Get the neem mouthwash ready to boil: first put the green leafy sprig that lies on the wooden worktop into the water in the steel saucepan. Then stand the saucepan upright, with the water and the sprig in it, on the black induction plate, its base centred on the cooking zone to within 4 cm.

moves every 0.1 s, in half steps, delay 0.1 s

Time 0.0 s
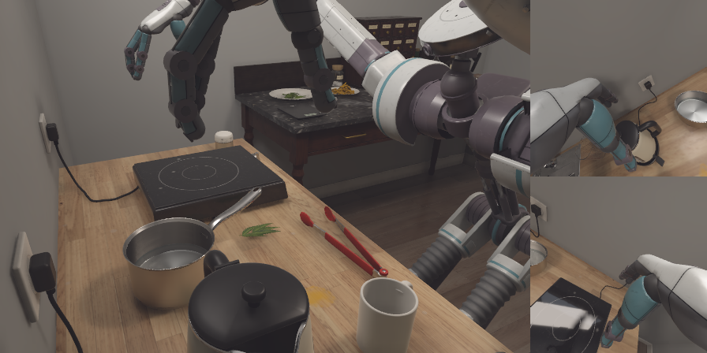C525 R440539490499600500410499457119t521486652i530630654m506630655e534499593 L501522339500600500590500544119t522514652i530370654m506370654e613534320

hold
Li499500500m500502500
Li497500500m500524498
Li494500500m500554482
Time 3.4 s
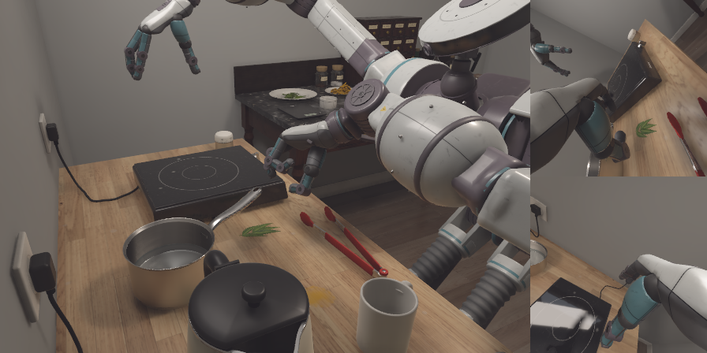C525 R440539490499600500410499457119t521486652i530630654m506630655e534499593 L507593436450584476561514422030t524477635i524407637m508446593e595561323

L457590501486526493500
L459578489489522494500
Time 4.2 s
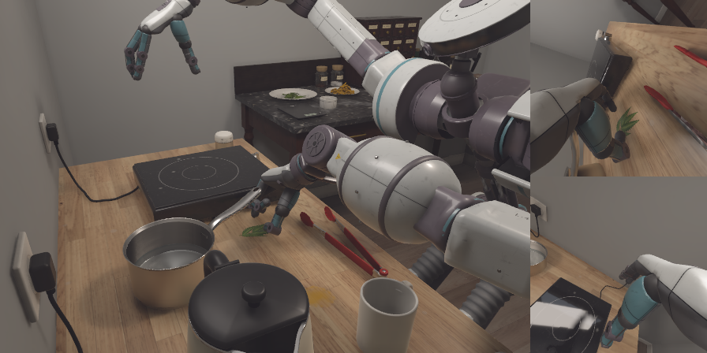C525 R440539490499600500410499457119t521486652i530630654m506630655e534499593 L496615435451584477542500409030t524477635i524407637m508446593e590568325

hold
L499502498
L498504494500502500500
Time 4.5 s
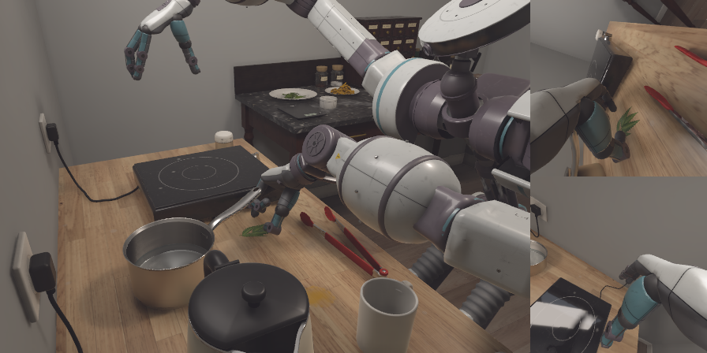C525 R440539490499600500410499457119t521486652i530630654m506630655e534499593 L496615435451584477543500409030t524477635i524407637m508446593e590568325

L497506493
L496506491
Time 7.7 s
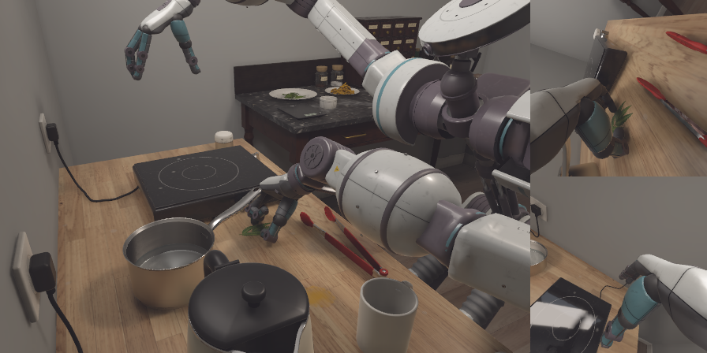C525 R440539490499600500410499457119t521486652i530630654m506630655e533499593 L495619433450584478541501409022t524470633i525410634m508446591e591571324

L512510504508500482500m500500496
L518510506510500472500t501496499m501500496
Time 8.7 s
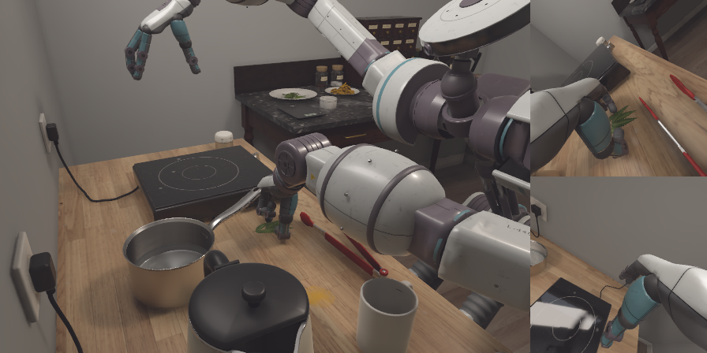C525 R440539490499600500410499457119t521486652i530630654m506630655e534499593 L504620437488599497541502409022t523471632i525412634m509445581e589571326

hold
L500504500
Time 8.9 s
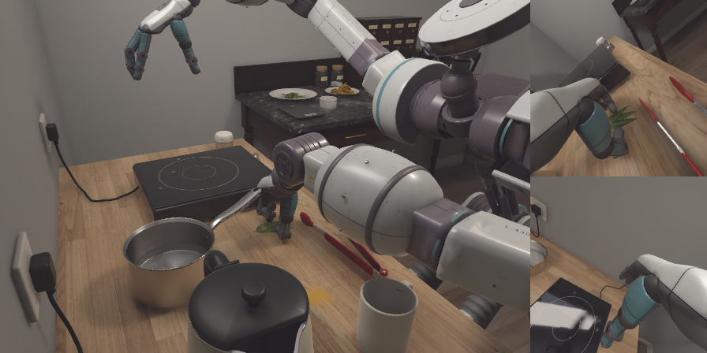C525 R440539490499600500410499457119t521486652i530630654m506630655e534499593 L504620437489599497541502409022t523471632i525412634m509445583e589571326

L502506499
L502506499
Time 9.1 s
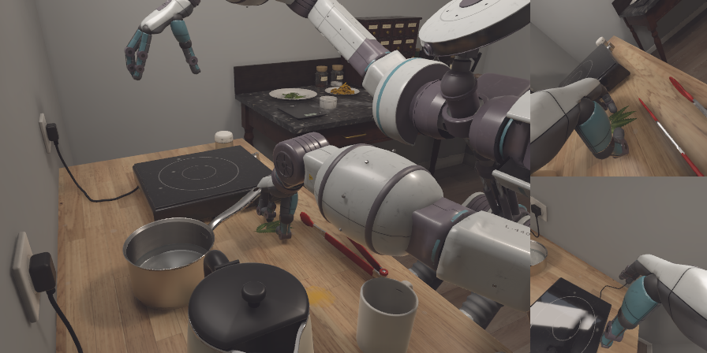C525 R440539490499600500410499457119t521486652i530630654m506630655e534499593 L504620437490599497541502409022t524471633i525412635m509445583e589571326

L502504499
L502500499
L500496500
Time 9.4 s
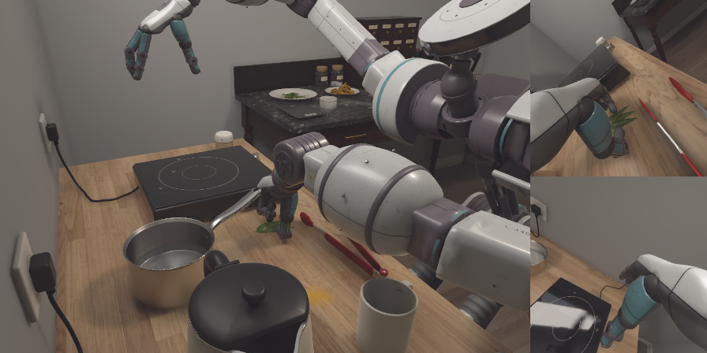C525 R440539490499600500410499457119t521486652i530630654m506630655e534499593 L505620437490599497541502409022t524471633i525412635m509445583e589571326

L502484504
L502468510i500502499
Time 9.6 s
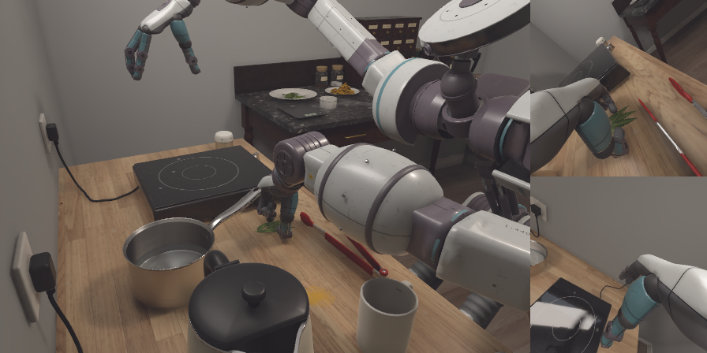C525 R440539490499600500410499457119t521486652i530630654m506630655e534499593 L505620437490599497541501409021t524470633i525412635m509445583e589571326

L503450518t500499500i500501499
L503434523500498500500e483462511
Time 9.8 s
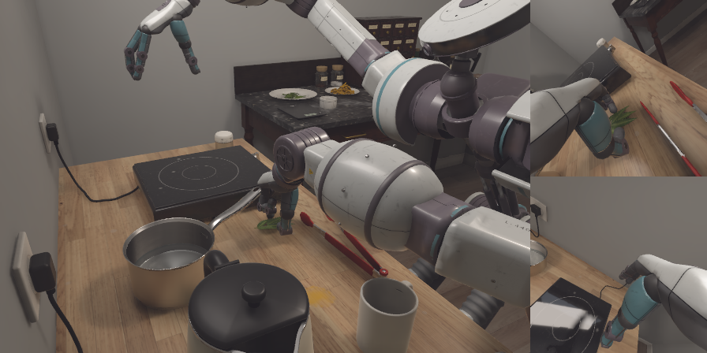C525 R440539490499600500410499457119t521486652i530630654m506630655e534499593 L505617438490599497541501409021t524470633i525412635m509445583e588570326

L502416525e483450511
L498404520499496498500e482444514
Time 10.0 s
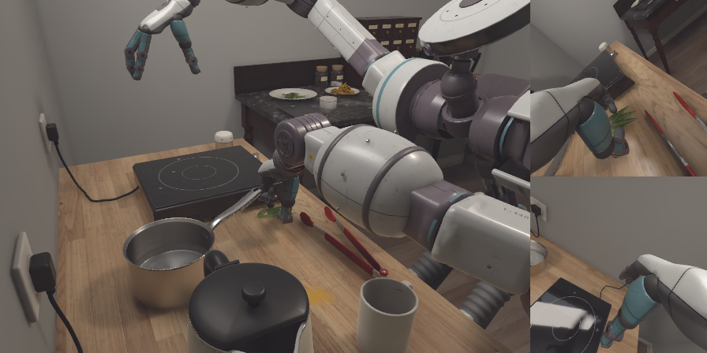C525 R440539490499600500410499457119t521486652i530630654m506630655e534499593 L505610440490599497542501409022t524471633i525412635m509445583e586566327

L480400504499492498500e485442515
L460410482502490499500e490452513
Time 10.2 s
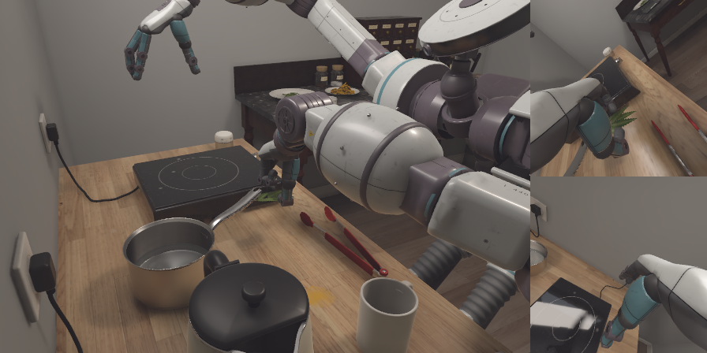C525 R440539490499600500410499457119t521486652i530630654m506630655e533499593 L505600442490599496543501410022t524471633i525412634m509445583e585560329

L441436453502488499500e498474505
L430466431500484500500e506488498
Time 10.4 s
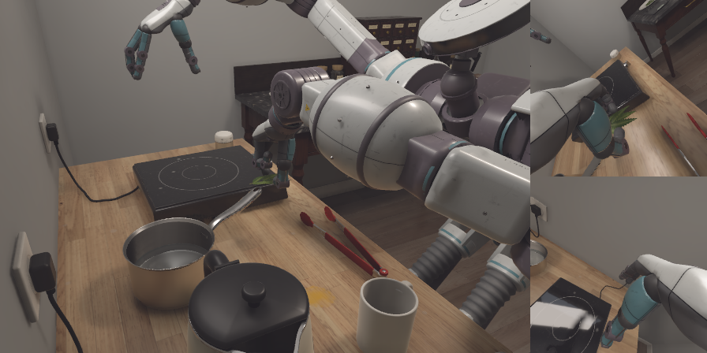C525 R440539490499600500410499457119t521486652i530630654m506630655e534499593 L501590441490599496546501411022t524471633i525412634m509445583e583554330

L424484421500484500500i500502500e504496498
L423494419500486500500t500498499m500500499e500502500
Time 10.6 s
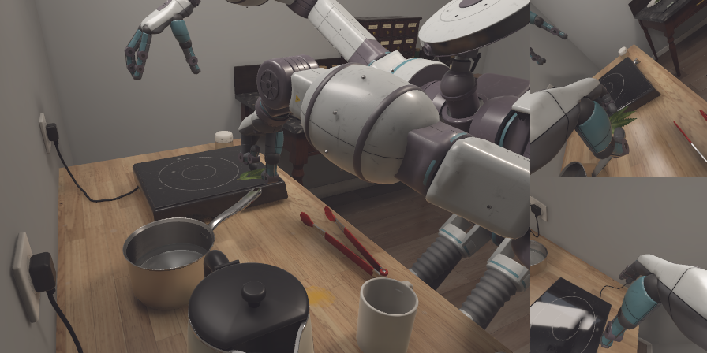C525 R440539490499600500410499457119t521486652i530630654m506630655e534499593 L494586434491600496551501414022t524471633i525412634m509445583e584553330

L426498420498486501500t500497499i500503499
L426500420498486501500t500496499
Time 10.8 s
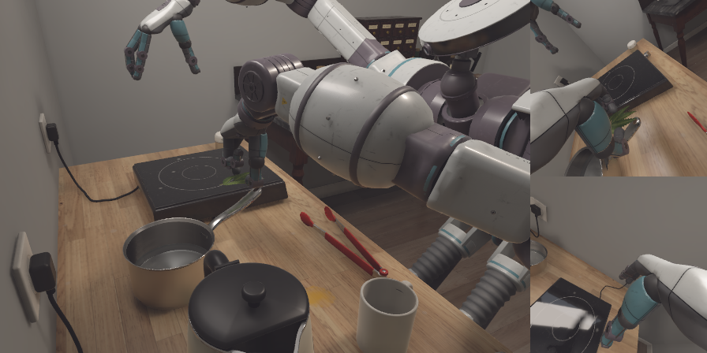C525 R440539490499600500410499457119t521486652i530630654m506630655e534498593 L486584426492600496555501417022t524471633i525412635m509445583e584553330

L425502419499486503500m500500501
L423502419499486503500e490502506
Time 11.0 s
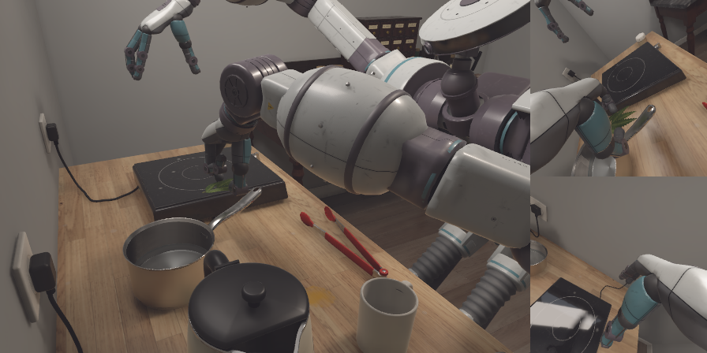C525 R440539490499600500410499457119t521486652i530630654m506630655e534498593 L478584417492600495560501420021t524471633i525412635m509445582e583554330

L426512420498486501500e485502511
Re500502500 L430522425498486501500e484508509
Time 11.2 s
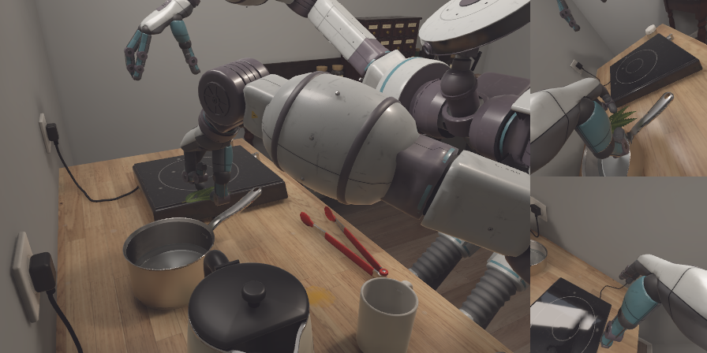C525 R440539490499600500410499457119t521486652i530630654m506630655e534499593 L470585408492600495564501423021t524470633i525412635m509445583e582555331

L442534438499490503500e486514508
L456546451499492503500
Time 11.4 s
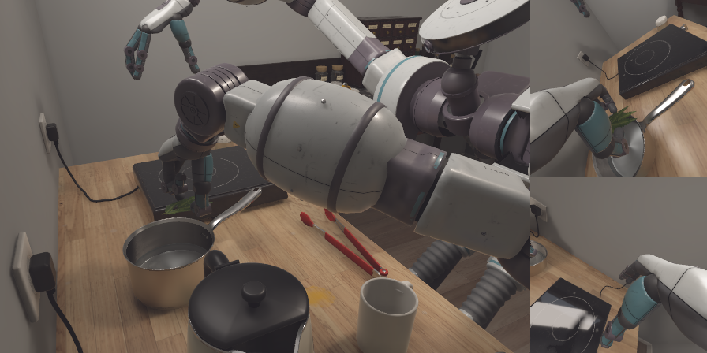C525 R440539490499600500410499457119t521486652i530630654m506630655e533499593 L461587399493600495568501427021t524470633i525412635m509445583e579557333

L467536468
L481536480498496501500
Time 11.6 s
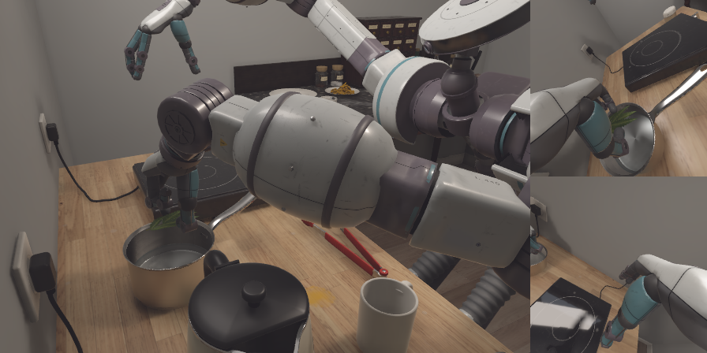C525 R440539490499600500410499457119t521486652i530630654m506630655e534498593 L458590395492600495569502428021t524470633i525412635m509445583e579558333

L491518493
L497506499t500497499
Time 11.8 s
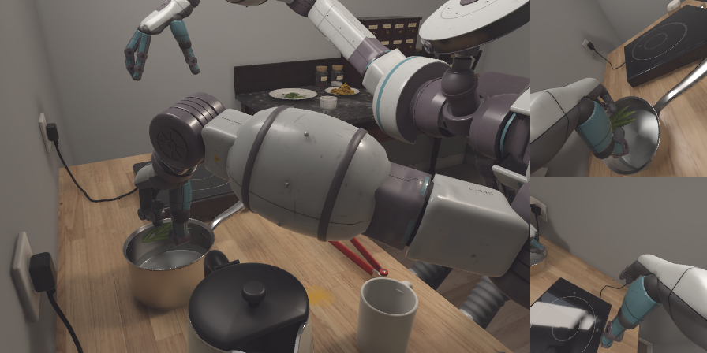C525 R440539490499600500410499457119t521486652i530630654m506630655e533498593 L455594392492600494570501429021t524470633i525412635m509445583e578560333

Lt500498500i500502500
hold
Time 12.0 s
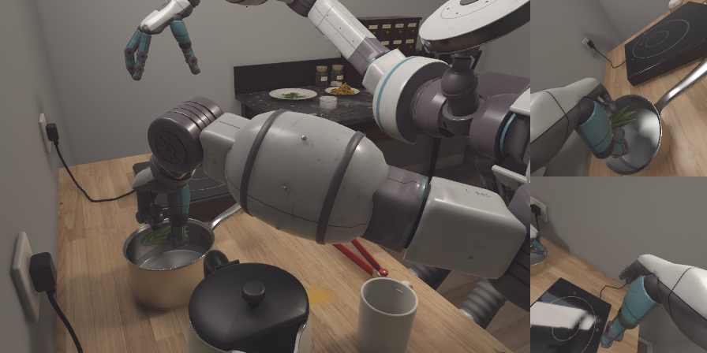C525 R440539490499600500410499457119t521486652i530630654m506630655e533498593 L455595392492600494571501429021t524470633i525412635m509445583e578561333

hold
L499512498
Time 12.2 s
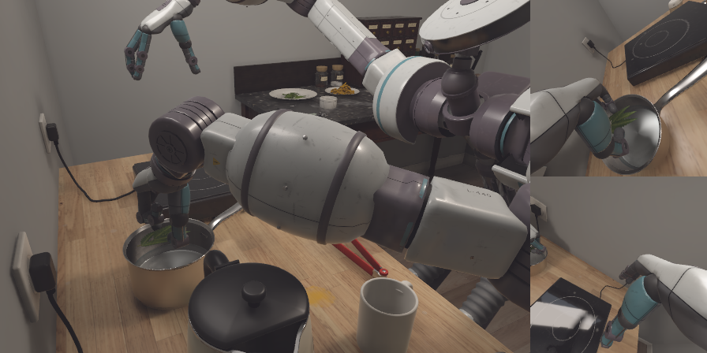C525 R440539490499600500410499457119t521486652i530630654m506630655e533498593 L455595392492600494571501429021t524470634i525412635m509445583e578561333

L498522496
L500530496499498503500
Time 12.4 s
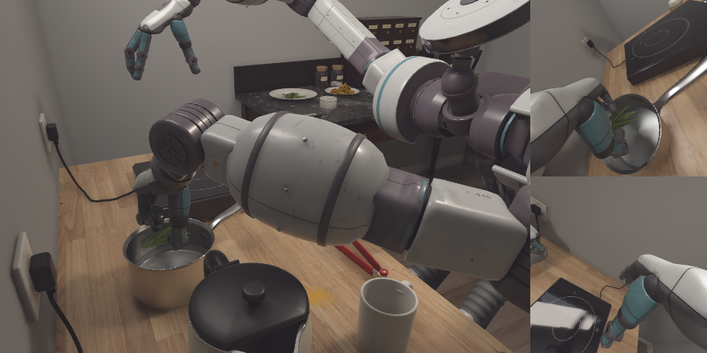C525 R440539490499600500410499457119t521486652i530630654m506630655e533498593 L455597392492600494571501429021t524470634i525412635m509445583e578561333

L500526496
L502518499t500499500i500501500
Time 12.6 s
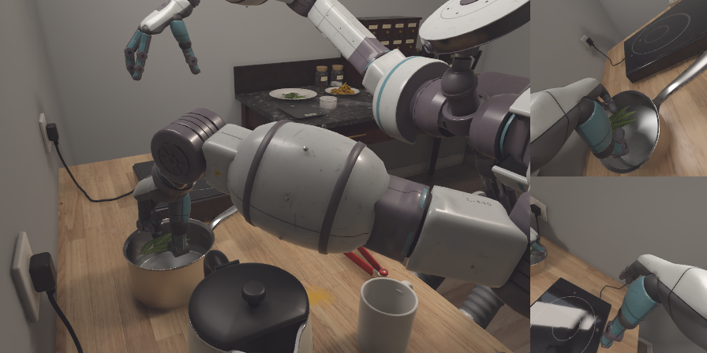C525 R440539490499600500410499457119t521486652i530630654m506630655e533498593 L455600391491599493571502430021t524470634i525412635m509445583e579563333

Lt500501500i500499500
hold
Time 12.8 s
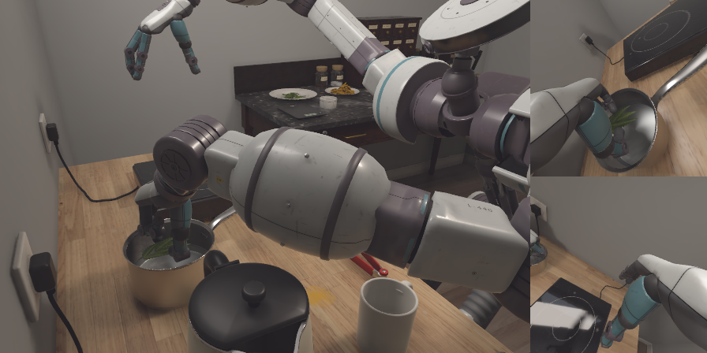C525 R440539490499600500410499457119t521486652i530630654m506630655e533498593 L455601391491599493571502430021t524470634i525412635m509445583e579564332

Lt500502500i500498500
hold
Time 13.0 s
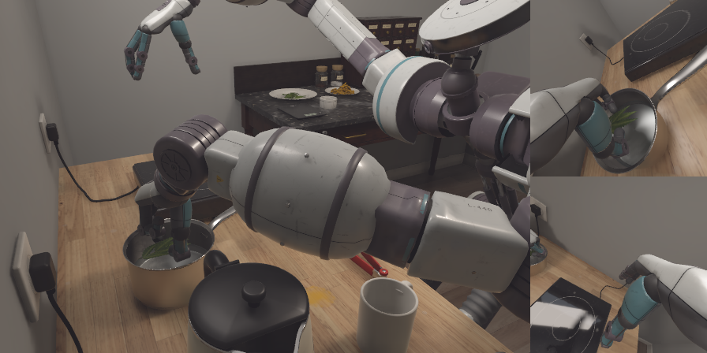C525 R440539490499600500410499457119t521486652i530630654m506630655e533498593 L455601392491599493571502430022t524471634i525411635m509445583e579564332

Lt500505500i499496501m500501504
Lt499507505i499494505m500501506
